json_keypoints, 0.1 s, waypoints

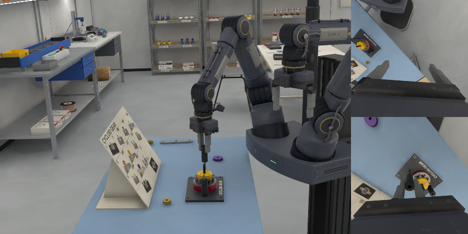R 421 -48 144, 0 0 -100, -33 94 0, 23. L 311 351 382, 0 0 -100, -31 95 0, 110. Base. Camera 1111 1427 775, -35 -89 -29, -92 38 -5
{"right": {"points": [420.9, -47.7, 264.1, 428.1, -68.2, 144.1, 413.8, -27.4, 144.1]}, "left": {"points": [310.9, 350.4, 501.9, 290.9, 412.6, 382.1, 331.2, 289.0, 381.8]}, "base": [0.0, 0.0, 0.000]}

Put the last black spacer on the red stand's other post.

{"right": {"points": [420.5, -47.6, 233.1, 427.4, -66.2, 113.1, 414.2, -29.6, 113.0]}, "left": {"points": [311.3, 350.7, 501.8, 291.8, 412.8, 381.9, 330.8, 288.8, 381.8]}, "base": [-0.5, -0.7, 0.000]}
